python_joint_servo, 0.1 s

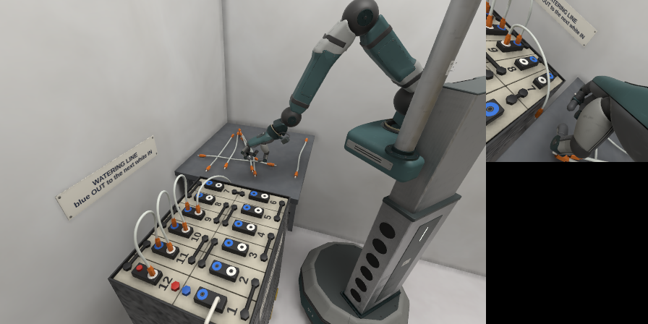R joints -60 39 120 -20 7, 310 481 960, -2 12 -99, 58 81 9, 15, tips 17 26 106, 17 69 107, 6 44 75. Torso joints 744. Base. Camera -408 858 1479, 77 -35 -54, -42 -91 -1
arm.servo_j([-1.055, 0.673, 2.086, -0.357, 0.129])
arm.gripper.move(0.015)
arm.move_thumb(0.017, 0.026, 0.106)
arm.move_index(0.017, 0.069, 0.107)
arm.move_middle(0.006, 0.044, 0.075)
torso.move(0.744)
base.move(0.000, 0.000, 0.000)

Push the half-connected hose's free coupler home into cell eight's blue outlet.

arm.servo_j([-1.054, 0.682, 2.080, -0.362, 0.150])
arm.move_thumb(0.017, 0.025, 0.107)
arm.move_index(0.018, 0.068, 0.108)
arm.move_middle(0.006, 0.044, 0.074)
